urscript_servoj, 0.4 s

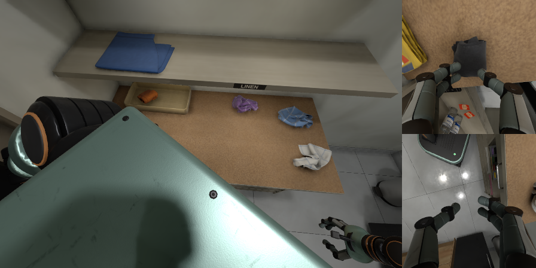R joints -18 45 121 47 -91 -3, 340 -343 988, 4 10 -99, 91 41 7, 32, tips 0 -25 145, 12 24 147, -12 24 146. L joints -47 42 121 18 -81 126, 159 420 891, -12 25 -96, 18 -94 -27, 30, tips 0 24 145, 12 -23 146, -12 -23 147. Torso joints 891. Base. Head 40 62. Camera 100 41 1633, 36 30 -88, 64 -77 0
servoj([-0.3084, 0.7805, 2.1162, 0.8187, -1.5921, -0.0437]) # right
rq_move(190) # right
set_thumb([0.000, -0.025, 0.145]) # right
set_index([0.012, 0.024, 0.147]) # right
set_middle([-0.012, 0.024, 0.146]) # right
servoj([-0.8122, 0.7276, 2.1087, 0.3176, -1.4170, 2.1957]) # left
rq_move(194) # left
set_thumb([0.000, 0.024, 0.145]) # left
set_index([0.012, -0.023, 0.146]) # left
set_middle([-0.012, -0.023, 0.147]) # left
set_torso([0.891])
set_base([0.000, 0.000, 0.0000])
set_head([0.6965, 1.0803])

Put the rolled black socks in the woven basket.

servoj([-0.3070, 0.7782, 2.1160, 0.8172, -1.5942, -0.0445]) # right
set_middle([-0.012, 0.025, 0.147]) # right
servoj([-0.6775, 0.3765, 2.0110, -0.0770, -1.5372, 2.0746]) # left
rq_move(182) # left
set_thumb([0.000, 0.027, 0.145]) # left
set_index([0.012, -0.026, 0.146]) # left
set_middle([-0.012, -0.026, 0.147]) # left
set_base([0.000, 0.000, -0.0003])
